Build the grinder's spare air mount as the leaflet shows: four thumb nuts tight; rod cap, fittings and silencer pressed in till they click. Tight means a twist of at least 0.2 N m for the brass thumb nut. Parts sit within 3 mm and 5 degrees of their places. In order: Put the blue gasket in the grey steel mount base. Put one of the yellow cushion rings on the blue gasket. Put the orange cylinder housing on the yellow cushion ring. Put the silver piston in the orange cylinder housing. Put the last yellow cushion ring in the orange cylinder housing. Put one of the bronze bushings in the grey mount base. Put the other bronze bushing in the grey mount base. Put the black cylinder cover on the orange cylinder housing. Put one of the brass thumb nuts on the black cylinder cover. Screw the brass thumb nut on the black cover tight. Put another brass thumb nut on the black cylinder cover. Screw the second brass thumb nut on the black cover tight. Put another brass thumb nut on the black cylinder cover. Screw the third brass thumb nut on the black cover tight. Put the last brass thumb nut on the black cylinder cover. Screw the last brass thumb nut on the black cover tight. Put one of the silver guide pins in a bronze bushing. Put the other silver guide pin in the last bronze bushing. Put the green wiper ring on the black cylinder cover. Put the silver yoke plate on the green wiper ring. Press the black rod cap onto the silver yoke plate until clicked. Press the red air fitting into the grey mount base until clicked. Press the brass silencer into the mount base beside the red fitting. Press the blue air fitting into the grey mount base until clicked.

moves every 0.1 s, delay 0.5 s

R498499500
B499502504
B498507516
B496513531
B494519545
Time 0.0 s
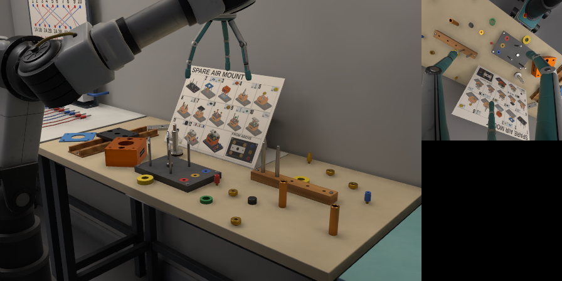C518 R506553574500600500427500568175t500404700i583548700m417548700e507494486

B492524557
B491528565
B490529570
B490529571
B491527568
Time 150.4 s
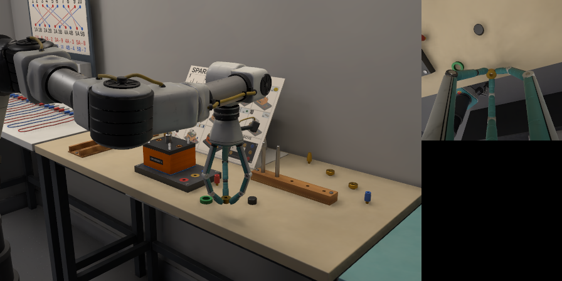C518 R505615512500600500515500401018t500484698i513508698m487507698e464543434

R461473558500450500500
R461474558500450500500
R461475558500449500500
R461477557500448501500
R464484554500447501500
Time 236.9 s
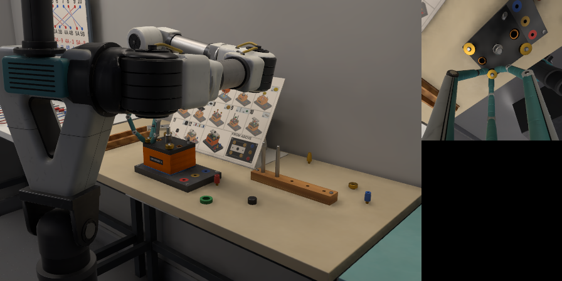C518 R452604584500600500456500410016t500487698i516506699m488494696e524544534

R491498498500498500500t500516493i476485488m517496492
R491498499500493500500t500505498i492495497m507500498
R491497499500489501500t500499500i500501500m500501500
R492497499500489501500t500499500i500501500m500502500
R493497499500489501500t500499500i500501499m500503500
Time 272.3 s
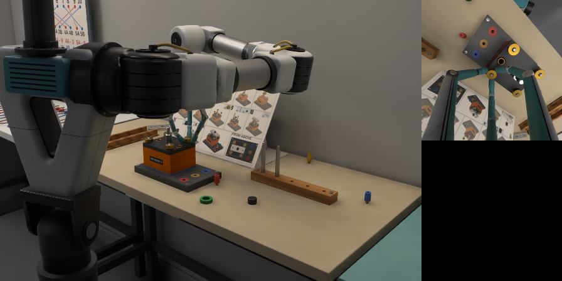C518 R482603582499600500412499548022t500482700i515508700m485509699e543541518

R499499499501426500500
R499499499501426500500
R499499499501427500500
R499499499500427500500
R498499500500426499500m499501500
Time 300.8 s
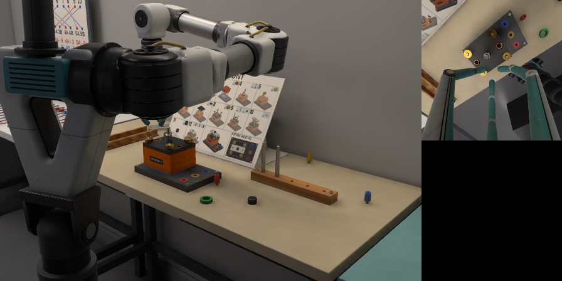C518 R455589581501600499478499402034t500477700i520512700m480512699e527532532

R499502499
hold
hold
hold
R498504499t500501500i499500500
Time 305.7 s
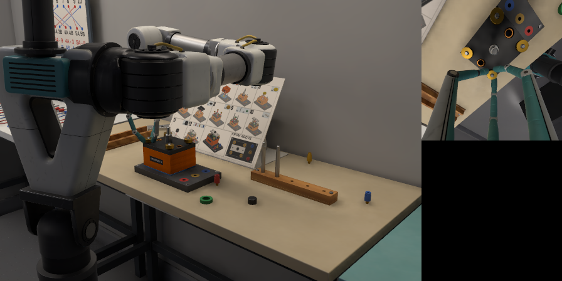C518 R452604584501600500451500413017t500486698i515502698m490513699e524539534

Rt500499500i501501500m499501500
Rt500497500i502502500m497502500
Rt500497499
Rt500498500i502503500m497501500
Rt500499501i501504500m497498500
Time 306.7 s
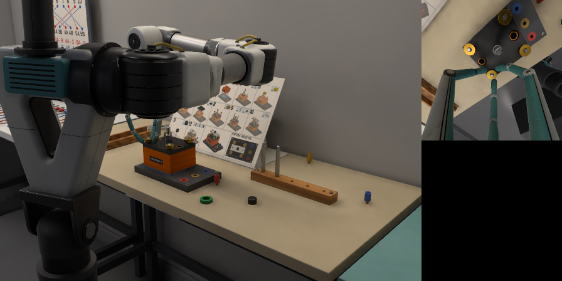C518 R452603584500600500463500407029t500480699i520506699m484515700e524539533

R534465497500447500500t500498500
R545480496500446500500
R554497496500446500500
R557512496500447499500
R550529496500447499500
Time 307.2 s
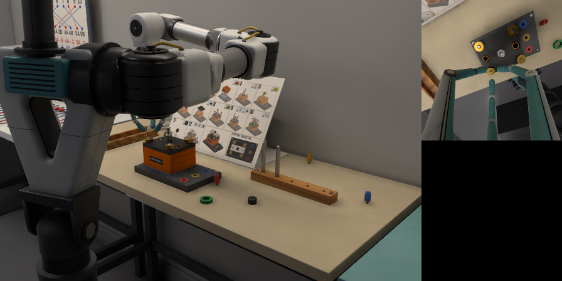C518 R456591584500600500502500400032t500478699i520511699m481512700e527533532

R539539497500449499500
R523535497500462500500
R511522498500478500500
R503510499
hold
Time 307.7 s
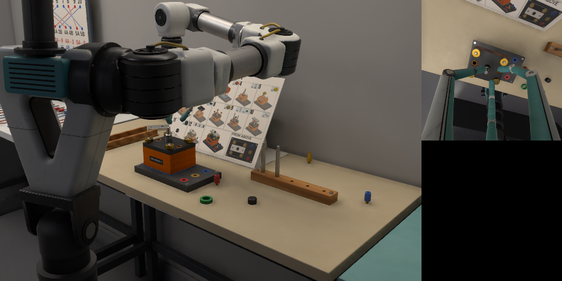C518 R476590583500600501568501427034t500477699i520512699m480512700e539533522

hold
R499500500
hold
hold
R498505499t500502500i498499500m503498499
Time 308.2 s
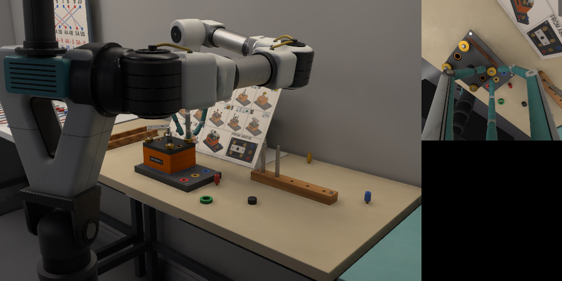C518 R482599582500600501588501453034t500477699i520512699m480512700e543538518

R498510499t500507498i492495498m509494497
R498512499t500502499i498499499m503498499
R499509500t500498501i502501501m498501501
R499506500m495503502
Ri502501501
hold
R499499499t500503500i497499500m502499500
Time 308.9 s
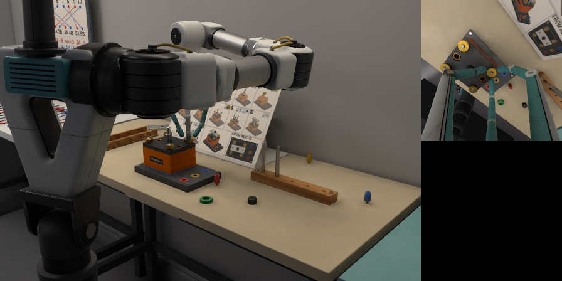C518 R482601582500600500588501453023t500482698i515509698m485508698e543540518

Rt500509500i492496500m508496500
Rt500506500i495497500m504497500
Rt500506500i495497500m504497500
Rt500506498i494496498m506496498
Rt500513495i484491493m516491493
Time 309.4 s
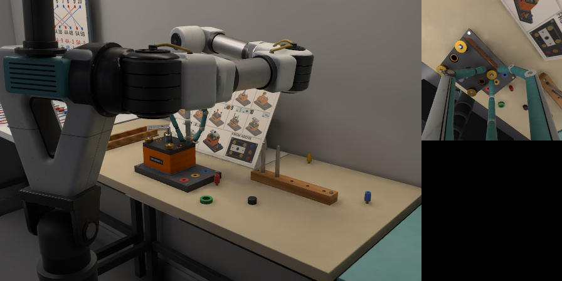C518 R482604582500600501588501453031t500478700i519511700m481511700e543540518

Rt500520491i475485488m525485488
Rt500521492i474484488m526484488
Rt500521492i475484488
hold
hold
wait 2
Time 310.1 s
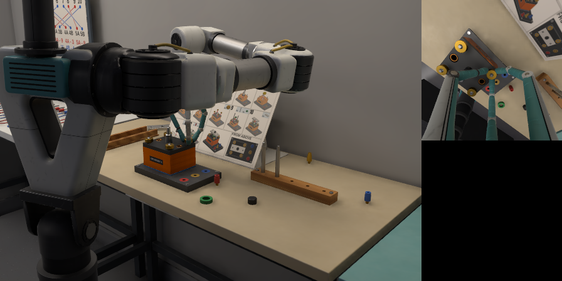C518 R482604582500600500588501453018t500485699i512508699m487509699e543541518

R499497499
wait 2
R499497499500505499500t500528489i468479483m533479483
R499497499500510499500t500529488i466478481m535478481
R499498499500514500500i465478481m535477481
R499498499500516500500t500530487
R499497500500517500500
R499497500500517500500i463480480m532475481e501497499
R499497500500517500500m530474481
R500497500500517500500i462482481m529472482
R500497500500518500500
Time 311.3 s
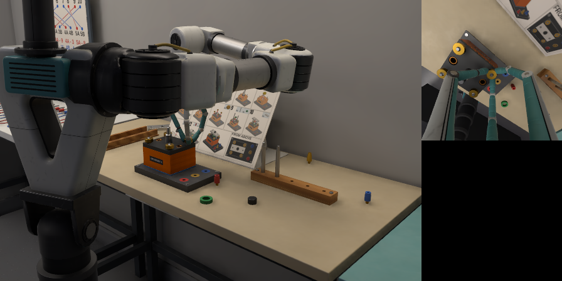C518 R482604582500600500582500442017t500485699i513507699m489510699e543541518

R500497501500518500500i460484480m527470482
R500497501500518499500t500530488i459486480m525469483
R500497501500517499500
R501497501501513499500i457488480m522466483
hold
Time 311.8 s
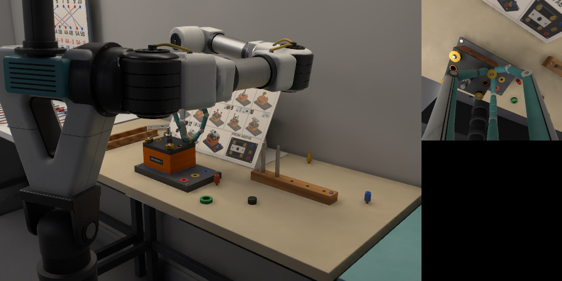C518 R481604582500600500567500426017t500485699i515504699m492511698e543540518

Rt501530488i456490480m521464483
hold
R501497501500502500500t501530487i455491479m520463482
Rt501530487m520462482
R501497501500500500500t501530488i455492480m520461482
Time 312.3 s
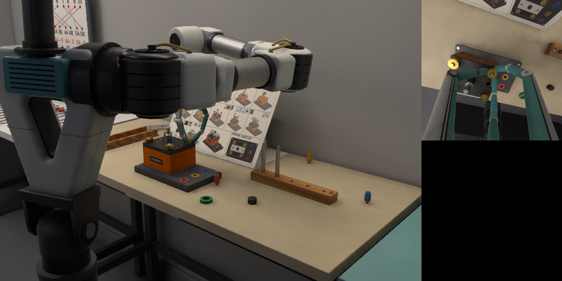C518 R481604582500600500552500415018t500485699i516503699m493512698e543540518

R501497501500494500500
R501497501500488500500t501523491i469488486m520472486
R500497501500488500500t500508498i488498497m506490497
Rt500499500i501500500m500501500
R500498501t500499500i501500500m500501500
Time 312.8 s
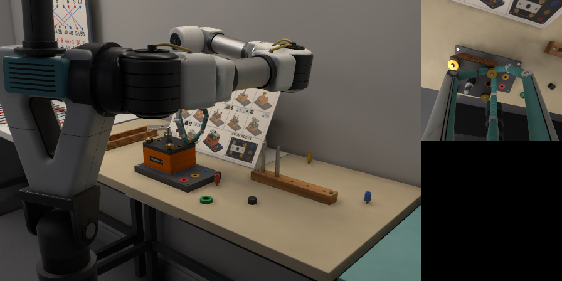C518 R481604582500600500552500414018t500485699i516504699m492511698e543540518

Rt500498499i502500499m500501499
Ri502501500m500500499
Rt500497500i503502500m498501499
hold
R499495499i502501500
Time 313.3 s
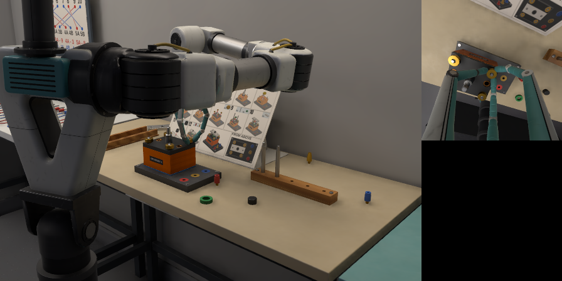C518 R482603582500600500562500421022t500482699i517505700m489513699e543540518

R499475499i501502500m497500500
R504455498500499499500t500501500i497503500m496495501
R521452493500498499500t500504499i491500498m502492499
R540462486500498500500t500501501i497501500m499497501
R557478481500498500500t500505499i493496498m506496498
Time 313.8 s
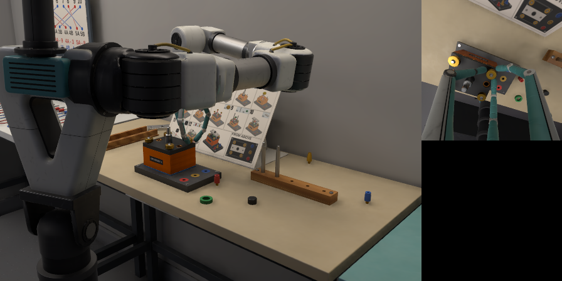C518 R482603582500600500562500421028t500479699i520507699m487514698e543540518

R567489478500498500500t500499501i503501501m497502501
R570494477500498500500
R571497477
R571498477500498500500
R571500478
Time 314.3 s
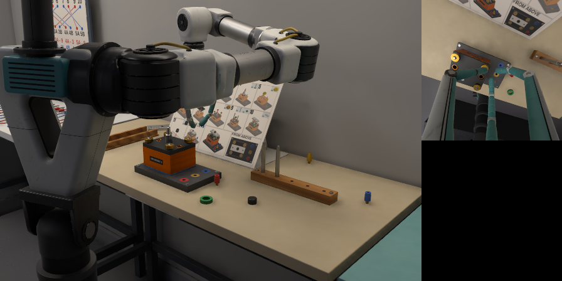C518 R492589579500600500563500422021t500482699i514508699m486508699e548534512

R566508479500498499500
R558516481
R540518486
R522514492
hold
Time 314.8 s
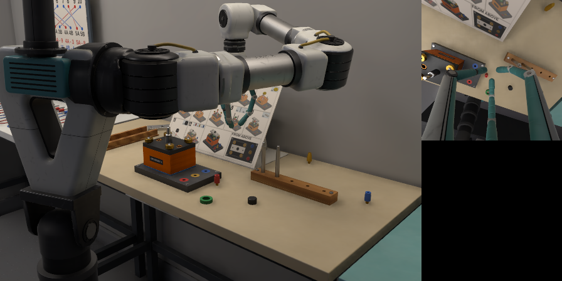C518 R521588570499600501565501424026t500481700i517509699m483510699e560534492

hold
hold
hold
R498510500e501502497
R498521500
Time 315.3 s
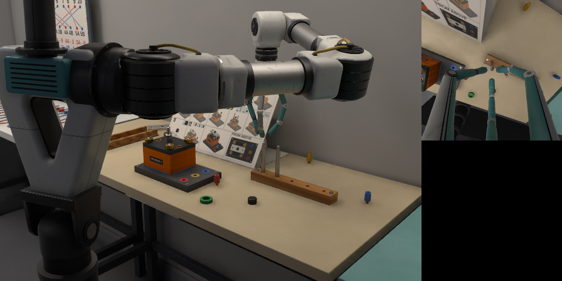C518 R537594565500600501566501425026t500481700i517509699m483510699e564537482

R499531500
R499532500
R499525500500499500500
R499516499t500503500i498499500m502499500
Rt500506500i496498500m504498500
R499503499500500500500i496498500m504498500
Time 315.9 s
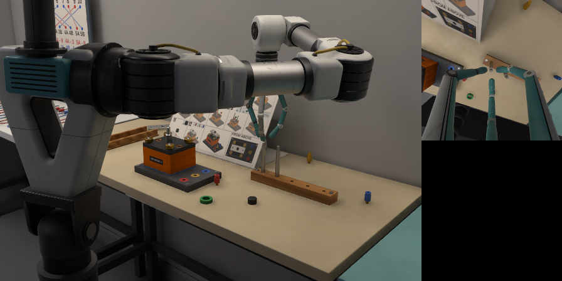C518 R537598566500600500566500425026t500481700i517509699m483510699e564538481

Rt500506500i496498500m504498500
Rt500506500i496498500m504497500
Rt500506500i496498500m504497500
Rt500502500i496498500m504497500
Rt500502499i499500499m502499499
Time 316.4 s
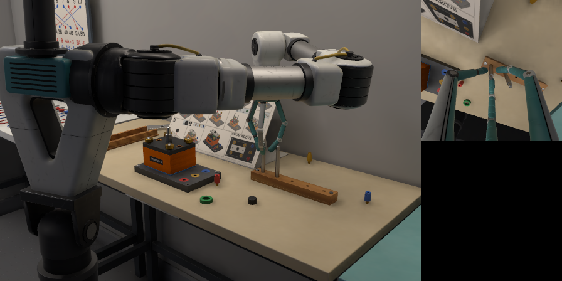C518 R537606566500600500567500425019t500485700i514508699m486508699e564541481

Rt500507497i493496497m507496497
Rt500512496i488493495m513493495
Rt500513495i484491494m516490493
R498496500m516490493
R498486500t500509497i487493495m514491494
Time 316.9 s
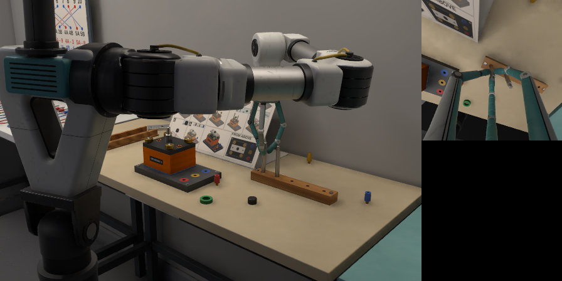C518 R537607565500600500566500425009t500491700i510506700m489506700e564541481

R497472501t500507498i490494496m512493495
R490457507
R480448516500499499500i490495496
R466453528499498499500t500509496i488494495m513492494
R454462538t500510496i486493495m515491494
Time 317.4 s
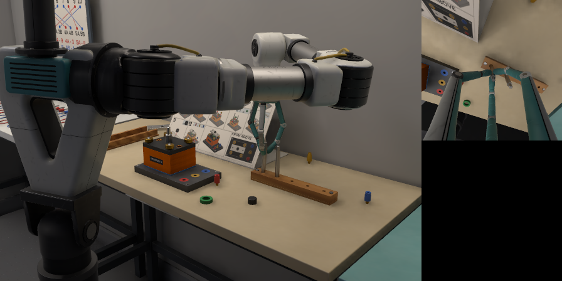C518 R537607565500600500566500425006t500493699i509505699m490506699e564541481

R446473543499498499500t500512496i485493494m516490493
R442480545500498499500t500511496e469486555
R438483542500498498500
R435484538500498498500i484492494
R431484530500498499500e462484546
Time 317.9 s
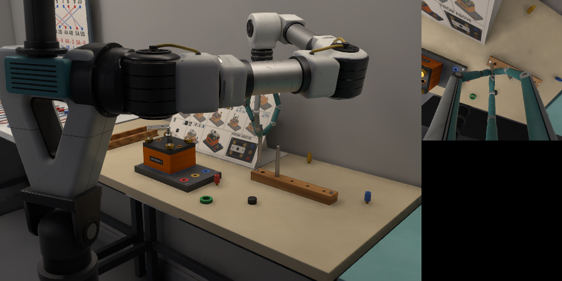C518 R531591571500600500567500426007t500493699i509505699m490506699e560535492

R428484523500498499500e462479540
R426484514501498499500
R425484507501498499500
R424485501
R425487497500498500500e463484527
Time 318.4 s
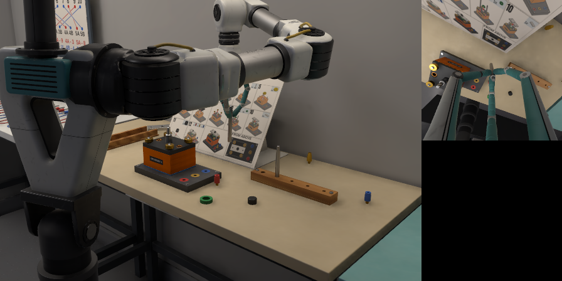C518 R508584588502600499569498428006t500493699i509505699m490506699e546529514

R426496494500498500500e464484524
R433505494500498500500e466490522
R451511495e476499516
R473512497500499500500e487503509
R489509498i484493493m517491493
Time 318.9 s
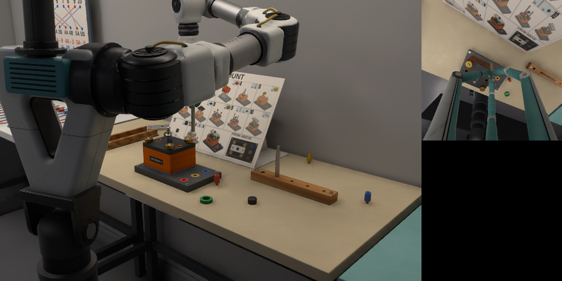C518 R479578593503600499571497430006t500493699i509505699m490506699e531522528

R496507498
hold
R499502499
hold
hold
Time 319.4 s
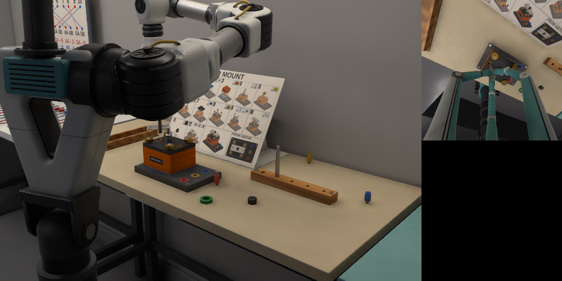C518 R458580592504600499573496431006t500493699i509505699m490506699e521519534

hold
hold
hold
hold
R498500499
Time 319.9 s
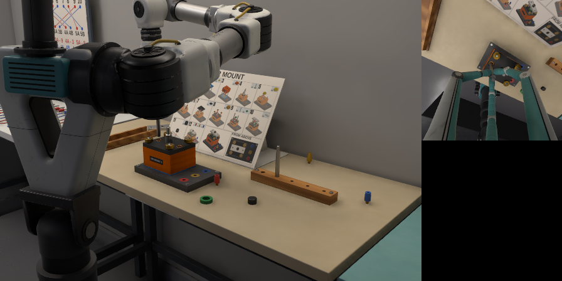C518 R458582591504600499573497431006t500493699i509505699m490506699e522520534

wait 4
R498501501498500499500t500510496i483494493m517491493
R498504502
R498508502497500499500
R498512501
R498521499499500499500
R498531499
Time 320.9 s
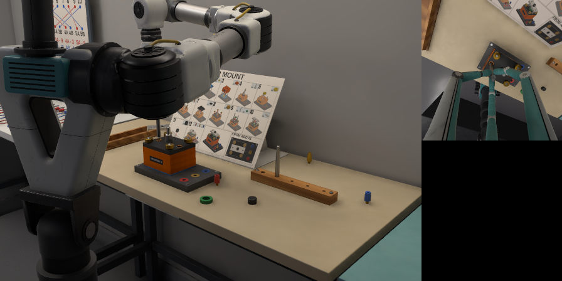C518 R458583591504600499573496431006t500493699i509505699m490506699e521520534

R499538499
R499540499
R499533499
R499525499
R498514499
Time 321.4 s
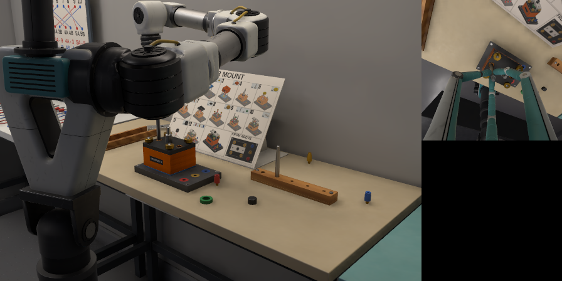C518 R458589592505600496573494432006t500493699i508506699m490506699e520524535

hold
hold
Rt500509497m518492492
hold
R499499500
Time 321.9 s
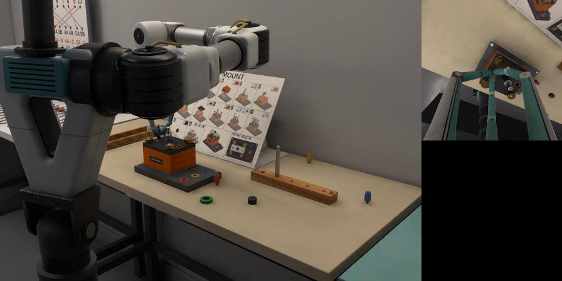C518 R458602592505600496573493432006t500493699i508506699m490506699e521530536

Rt500507498i488495495m513494495
Rt500502499i496498498m505498498
R499499499t500499500i501500500m499500500
Rt500499500i501501500m499500500
Rt500498500i501501500m499501500
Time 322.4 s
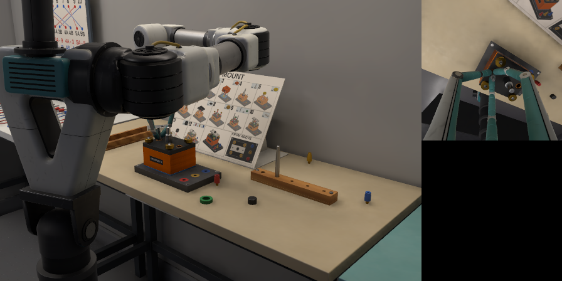C518 R458602592505600496573493432007t500493699i509506699m490506699e521530536

Rt500498500i501501500m498501500
Rt500493500i504502500m495503500
Rt500492500i505503500
Ri504502500m498501500
Rt500497500
R499496500500501500500
R500478499501504500500
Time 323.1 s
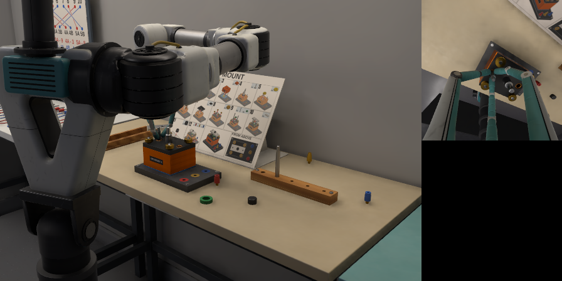C518 R458602592505600496573494432013t500490699i511507699m487508700e521530536

R502457498501508500500
R513445493502511500500
R525445488501514500500t500499500i501500500m499500500
R541460482501514501500
R553476478501514501500
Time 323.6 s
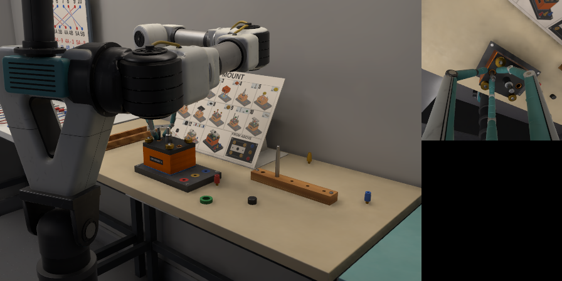C518 R458602592505600496572494431024t500482699i516510699m484510700e521530535

R560490475501513501500
R563498473501513500500
R564502473500512500500
R564504473500512500500
R564504473500512500500
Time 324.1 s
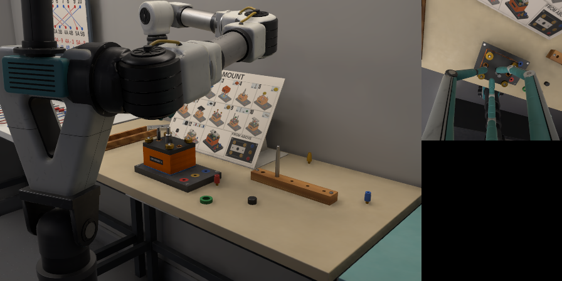C518 R467584588504600497560496420026t500481699i517510699m483510700e530522528

R564504473500512500500
R564504473500512500500e533504449
R564504473500511500500
R564504473501511500500
R563503473501512500500
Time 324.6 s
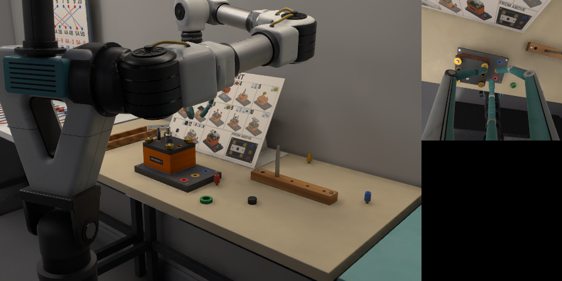C518 R492584578502600498546498411026t500481699i517510699m483510700e549524510

R563504473501512500500
R563506473500512501500
R560514475500513501500
R554521477500513500500
R537521483
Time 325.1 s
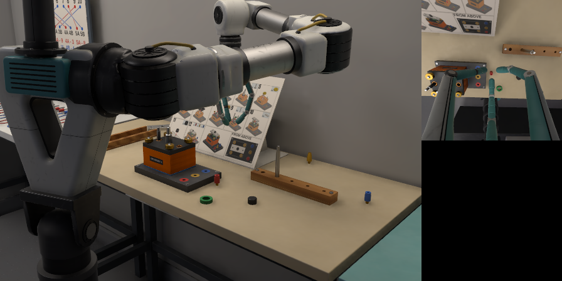C518 R518586568501600499531499405026t500481699i517510699m483510700e561526489

R520515490500505500500
hold
R501503499
hold
hold
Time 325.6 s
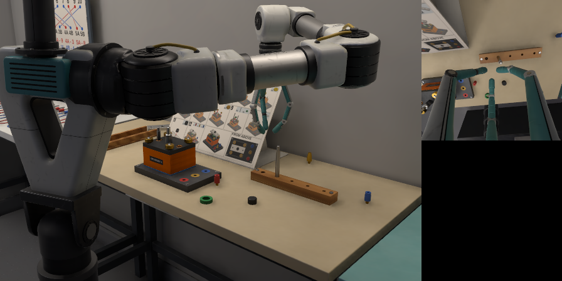C518 R542591558500600499515499401026t500481699i517510699m483510700e566531473

hold
R498509500
R498520500
R498530500501501499500
R498531501e501508496
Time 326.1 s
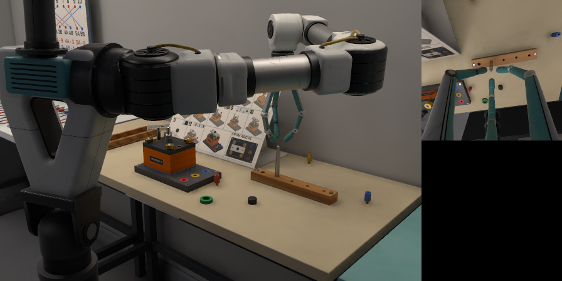C518 R546595557500600499512500401026t500481699i517510699m483510700e566531471

R498525500
R499515500t500502500i498499500m503498500
R499507500500500500500t500504500i496498500m505497500
R499503499t500504500i496498500
Rt500504500i496498500m505497500
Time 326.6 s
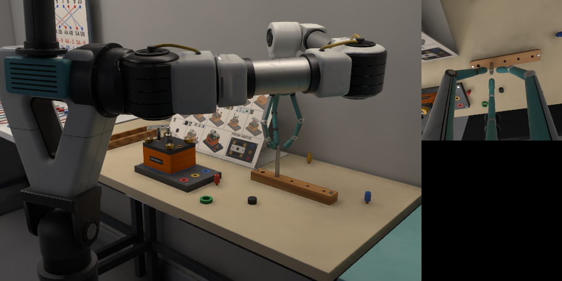C518 R546602557500600500511500401026t500481699i517510699m483510700e567534471

Rt500504500i496498500m505497500
Rt500504500i496498500m505497500
Rt500504500i496497500m505497500
Rt500501500i499499500m502499499
Rt500505498i493496497m508495496
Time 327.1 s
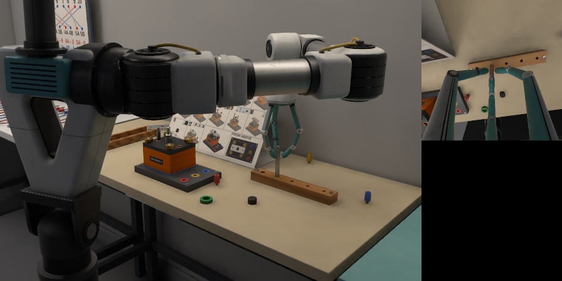C518 R546607557500600500511500401015t500486699i512507699m489507700e567535471

Rt500510496i487492494m513492494
Rt500512495i484491493m516491493
R498497499
R498486499
R497472500
R488457503500503499500
R476448506500506499500
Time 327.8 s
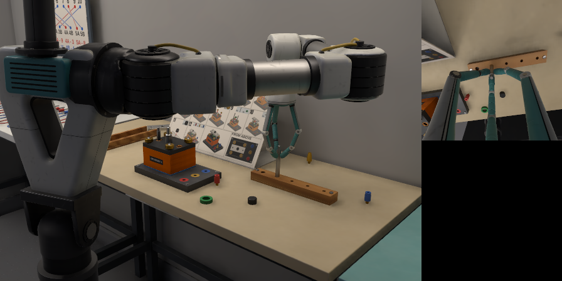C518 R546607557500600500511500401007t500490699i509506699m493504699e567535471

R458451510500508499500
R445460512500509499500
R435471514500509499500e488485537
R431477516500508499500e485484541
R429481516500508499500
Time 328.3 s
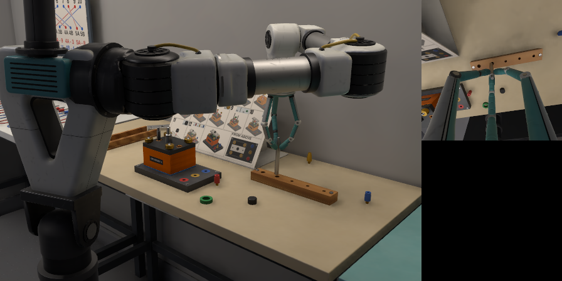C518 R543596558501600500508500400007t500490698i509506699m493504699e566531473

R428482517500508499500
R427483516500508499500
R427483517501508499500
R428483517501509500500
R428485516501509500500
